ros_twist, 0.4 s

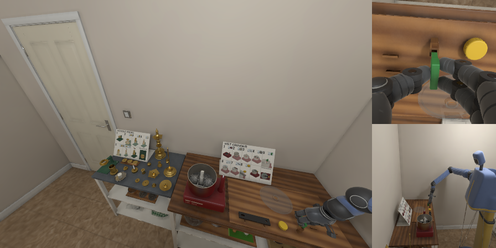R 695 -499 917, 22 3 -98, -11 99 1, 7, tips 0 -14 176, 15 15 178, -15 15 178. Base. Camera 142 21 1761, 82 30 -49, 34 -94 -1

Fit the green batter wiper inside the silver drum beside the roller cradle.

twist: {linear: {x: 0.018, y: 0.117, z: 0.106}, angular: {x: 0.00, y: 0.00, z: 0.00}}
gripper: {position: 0.000}
thumb: {thumb_x: 0.000, thumb_y: 0.000, thumb_z: 0.000}
index: {index_x: 0.000, index_y: 0.000, index_z: 0.000}
middle: {middle_x: 0.000, middle_y: 0.000, middle_z: 0.000}
cmd_vel: {linear: {x: 0.000, y: 0.000}, angular: {z: 0.000}}
